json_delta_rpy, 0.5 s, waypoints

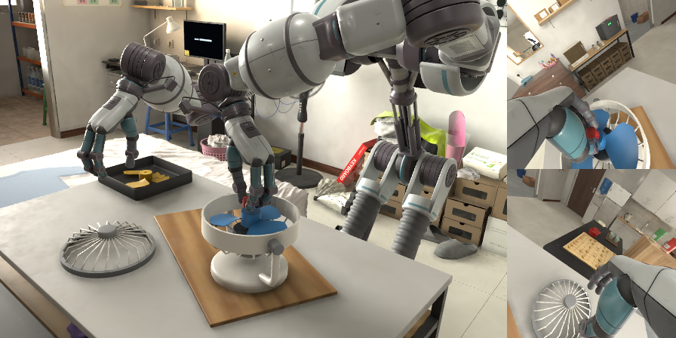R 803 -262 202, 1 0 -100, 99 11 1, 62, tips 21 17 153, 34 99 155, 9 99 154. L 668 52 184, 0 1 -100, -5 -100 -1, 16, tips 21 -38 152, 33 -75 154, 9 -75 154. Camera 1283 684 586, -66 -66 -36, -72 70 3

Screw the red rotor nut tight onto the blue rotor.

{"right": {"position": {"x": 0.5, "y": 0.5, "z": 0.1}, "thumb": {"thumb_x": 0.2, "thumb_y": -0.4, "thumb_z": 0.0}, "index": {"index_x": 0.0, "index_y": 0.2, "index_z": 0.0}, "middle": {"middle_x": 0.0, "middle_y": 0.1, "middle_z": 0.0}}, "left": {"position": {"x": -0.1, "y": 2.8, "z": -4.0}, "rotation": {"roll": -0.1, "pitch": 0.1, "yaw": 0.0}, "grip": 0.01, "thumb": {"thumb_x": 2.4, "thumb_y": -20.9, "thumb_z": -6.2}, "index": {"index_x": -2.1, "index_y": 11.4, "index_z": -3.9}, "middle": {"middle_x": -0.5, "middle_y": 7.4, "middle_z": -2.5}}}
